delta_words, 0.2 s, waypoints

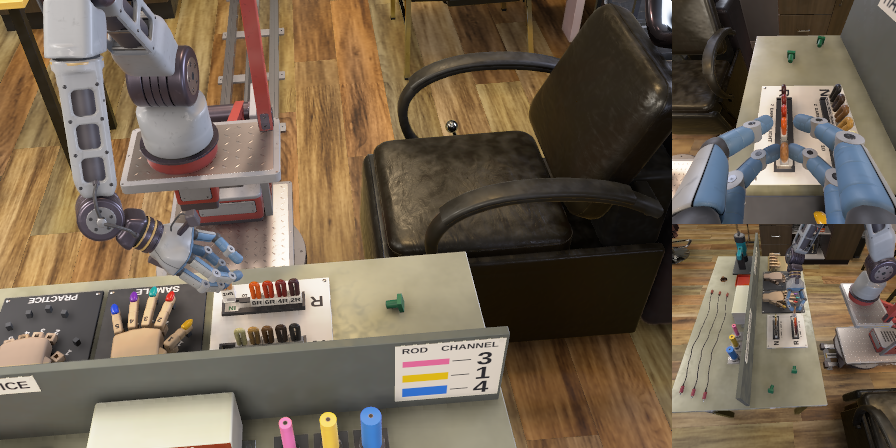R -245 973 897, 75 66 5, 7 -1 -100, 22, tips 18 -19 147, 18 19 147, -18 10 144, -18 -10 144. Camera 1077, -4 69 72, 100 5 0

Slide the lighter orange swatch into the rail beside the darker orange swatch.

R down 21 tipaway 0 open 1t500500500i500500500m500488495r500511495
